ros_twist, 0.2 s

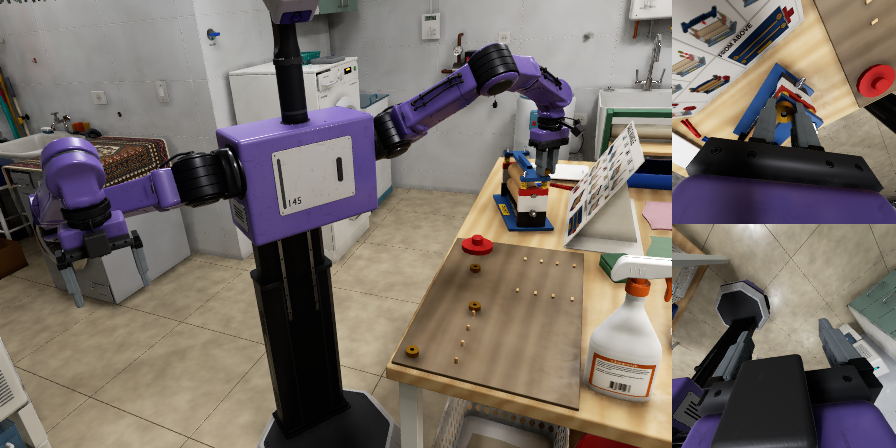R 258 -460 270, 0 0 -100, 0 -100 0, 94. L 201 694 191, 0 1 -100, -21 -98 0, 24. Base. Camera 1044 -433 661, -81 42 -42, 49 87 -9

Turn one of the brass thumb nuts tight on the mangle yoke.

right_twist: {linear: {x: 0.000, y: 0.000, z: 0.000}, angular: {x: 0.00, y: 0.00, z: 0.00}}
right_gripper: {position: 0.094}
left_twist: {linear: {x: -0.001, y: -0.003, z: -0.001}, angular: {x: -0.01, y: -0.01, z: -2.09}}
left_gripper: {position: 0.016}
cmd_vel: {linear: {x: 0.000, y: 0.000}, angular: {z: 0.00}}
